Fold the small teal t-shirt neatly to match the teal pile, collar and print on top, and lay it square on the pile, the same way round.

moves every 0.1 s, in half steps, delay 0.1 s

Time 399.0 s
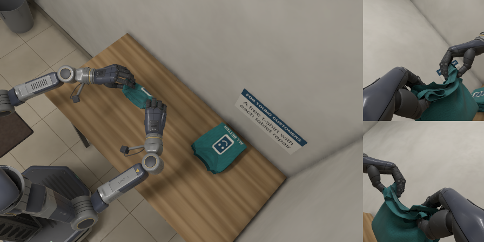C567 R499780381499557582500418557002t517542622i522560626m505560625r487555622l472555609e442798284 L479780400585553495447585503003t516459622i521441625m504442625r487447621l473445609e352800384

Re484508540
Re485508539
Re488506539
Re489502537
hold
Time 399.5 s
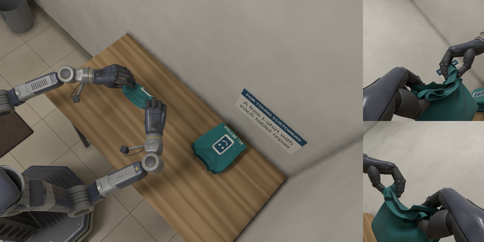C567 R499780381499557582500418557002t517542622i522560626m505560625r487555622l472555609e438800295 L479780400585553495447585503003t516459622i521441625m504442625r487447621l473445609e352800384

hold
hold
hold
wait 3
B503497499
B511491496
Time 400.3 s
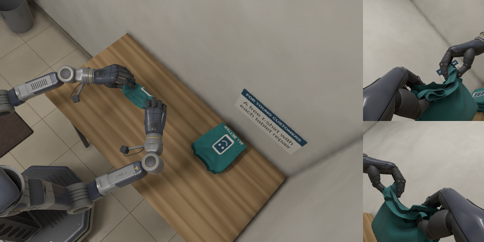C567 R499779381499557582500418557002t517542622i522560626m505560625r487555622l472555609e438800295 L479779400585553495447585503003t516459622i521441625m504442625r487447621l473445609e353800384

B520483493
B529476489
B536469487
L505502497501500502500 B542464485
B546461483
